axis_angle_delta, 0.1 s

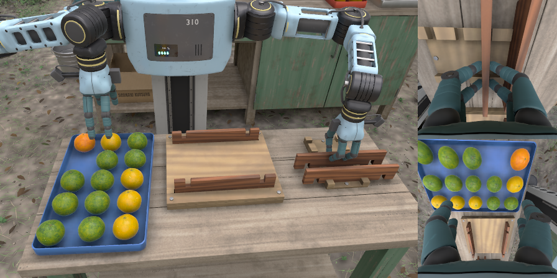R 383 -190 203, 0 0 -100, -100 0 0, 112, tips 19 -66 131, 19 66 131, -19 66 131, -19 -66 131. L 404 426 59, 0 0 -100, 100 2 0, 5, tips 19 8 130, 19 -13 131, -19 -14 131, -19 8 131. Base. Camera 1055 -17 692, -76 9 -65, 10 99 3

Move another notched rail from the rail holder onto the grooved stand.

right position: 0.0 0.0 0.0; rotation: 0.98 -0.20 -0.07 0.1
left position: 0.0 -0.4 4.8; rotation: -0.09 0.11 -0.99 0.5; gripper: 0.0; thumb: 0.0 -2.0 -1.1; index: 0.0 3.1 -1.9; middle: 0.0 3.1 -1.8; ring: 0.0 -2.8 -1.8
base: 0.0 0.0 0.0
